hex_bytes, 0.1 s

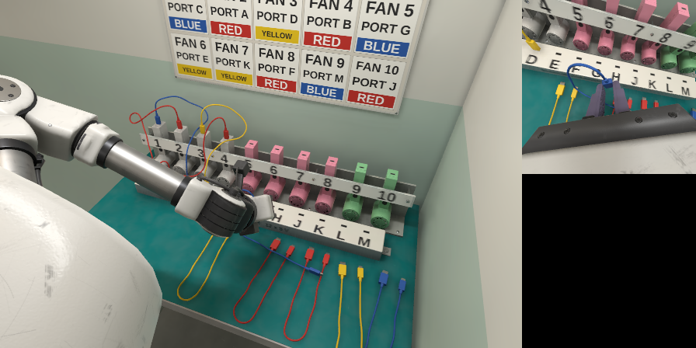R -13 575 544, 26 70 67, 95 -31 -4, 16. Base. Camera 691, -1 65 76, 100 1 0

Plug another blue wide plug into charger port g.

8607C28D57F57FC970FFF800800800
